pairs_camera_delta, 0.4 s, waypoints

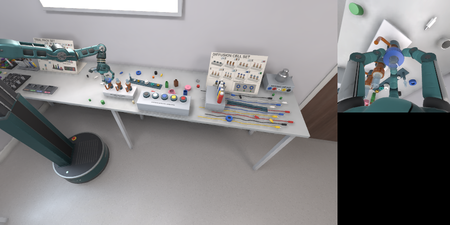R -498 -267 1323, 3 62 79, 9 -79 61, 43, tips 0 -30 153, 26 15 152, -25 15 152. Base. Camera 986, -3 -62 -79

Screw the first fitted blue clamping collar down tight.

position x=-1 y=+1 z=+0 rotation rx=-0.2 ry=-1.3 rz=-1.1 grip=+3 thumb thumb_x=+0 thumb_y=-1 thumb_z=+0 index index_x=+2 index_y=+1 index_z=+0 middle middle_x=-2 middle_y=+1 middle_z=+0
